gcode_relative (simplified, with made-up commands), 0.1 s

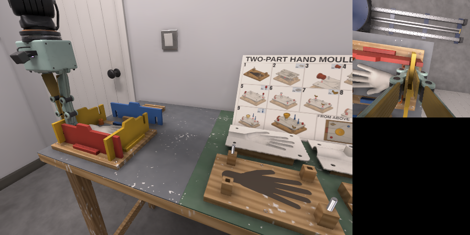R 738 352 88, -1 0 -100, 62 78 0, 9. Camera 164 131 308, 88 -24 -41, -27 -96 -2

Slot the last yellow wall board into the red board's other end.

G91 G1 X0.6 Y0.0 Z-2.5 A0.0 B0.0 C0.0 S0.3
